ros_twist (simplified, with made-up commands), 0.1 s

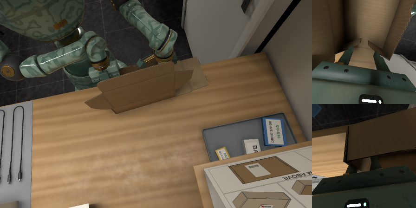R 482 6 838, 47 -19 -86, 37 93 -1, 33. L 578 215 883, 1 0 -100, -89 45 -1, 61. Base. Camera 879 -12 1578, -30 16 -94, 61 79 -6

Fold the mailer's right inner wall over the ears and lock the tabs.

right_twist: {linear: {x: -0.005, y: -0.005, z: -0.001}, angular: {x: -0.06, y: 0.04, z: 0.00}}
right_gripper: {position: 0.023}
left_twist: {linear: {x: 0.000, y: 0.000, z: 0.000}, angular: {x: 0.00, y: 0.00, z: 0.00}}
left_gripper: {position: 0.062}
cmd_vel: {linear: {x: 0.000, y: 0.000}, angular: {z: 0.00}}
